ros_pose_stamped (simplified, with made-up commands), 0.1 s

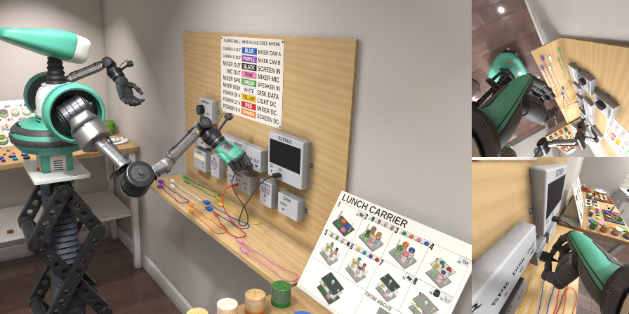R 559 -396 216, 52 -2 -85, 5 -100 6, 8, tips 19 31 107, 18 62 108, 7 45 62, -10 43 55, -22 43 51. L 406 253 408, 35 -91 -21, -10 -25 96, 20, tips 15 -29 124, 21 -64 125, 4 -65 125, -12 -65 122, -28 -67 109. Base. Camera -320 -1784 737, 49 82 -28, 86 -51 1
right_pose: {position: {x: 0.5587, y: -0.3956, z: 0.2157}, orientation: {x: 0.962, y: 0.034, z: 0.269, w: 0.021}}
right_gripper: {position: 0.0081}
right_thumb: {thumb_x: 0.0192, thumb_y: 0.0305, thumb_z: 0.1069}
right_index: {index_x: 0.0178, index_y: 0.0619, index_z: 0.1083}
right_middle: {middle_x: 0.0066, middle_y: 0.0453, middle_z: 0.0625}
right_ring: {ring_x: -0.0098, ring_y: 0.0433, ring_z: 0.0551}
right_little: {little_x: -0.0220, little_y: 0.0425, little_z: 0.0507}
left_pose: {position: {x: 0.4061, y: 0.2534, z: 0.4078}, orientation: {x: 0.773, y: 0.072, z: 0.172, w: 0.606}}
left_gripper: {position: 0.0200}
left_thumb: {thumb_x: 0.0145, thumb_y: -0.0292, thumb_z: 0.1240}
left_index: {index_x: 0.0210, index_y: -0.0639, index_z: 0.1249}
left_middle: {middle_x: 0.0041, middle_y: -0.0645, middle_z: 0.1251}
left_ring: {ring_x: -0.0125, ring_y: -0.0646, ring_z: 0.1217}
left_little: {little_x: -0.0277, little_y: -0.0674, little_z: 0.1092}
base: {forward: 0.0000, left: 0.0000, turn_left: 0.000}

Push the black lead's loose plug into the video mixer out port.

right_pose: {position: {x: 0.5669, y: -0.3957, z: 0.2159}, orientation: {x: 0.962, y: 0.029, z: 0.272, w: 0.019}}
right_gripper: {position: 0.0000}
right_thumb: {thumb_x: 0.0187, thumb_y: 0.0406, thumb_z: 0.1019}
right_index: {index_x: 0.0197, index_y: 0.0508, index_z: 0.1022}
right_middle: {middle_x: 0.0066, middle_y: 0.0457, middle_z: 0.0622}
right_ring: {ring_x: -0.0104, ring_y: 0.0441, ring_z: 0.0545}
right_little: {little_x: -0.0215, little_y: 0.0420, little_z: 0.0504}
left_pose: {position: {x: 0.4062, y: 0.2534, z: 0.4078}, orientation: {x: 0.773, y: 0.073, z: 0.172, w: 0.606}}
left_gripper: {position: 0.0203}
left_thumb: {thumb_x: 0.0146, thumb_y: -0.0290, thumb_z: 0.1240}
left_index: {index_x: 0.0210, index_y: -0.0640, index_z: 0.1249}
left_middle: {middle_x: 0.0041, middle_y: -0.0646, middle_z: 0.1251}
left_little: {little_x: -0.0276, little_y: -0.0672, little_z: 0.1092}
base: {forward: 0.0000, left: 0.0001, turn_left: 0.000}
